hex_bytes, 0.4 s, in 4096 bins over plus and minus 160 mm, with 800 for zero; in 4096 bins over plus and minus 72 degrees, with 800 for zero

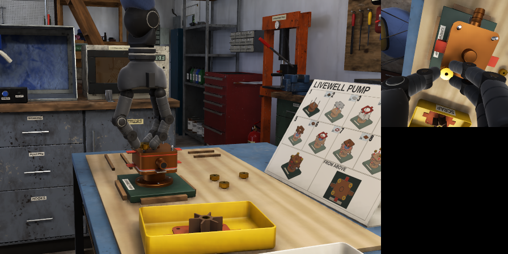R -106 191 982, 0 100 0, 86 0 51, 14, tips 0 -19 176, 15 17 177, -15 20 178. Base. Camera 331, 0 16 99, 100 -1 0

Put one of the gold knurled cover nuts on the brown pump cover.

80780B8147F67FBA3AFFD80080080080080D8018007EB7FC800800800
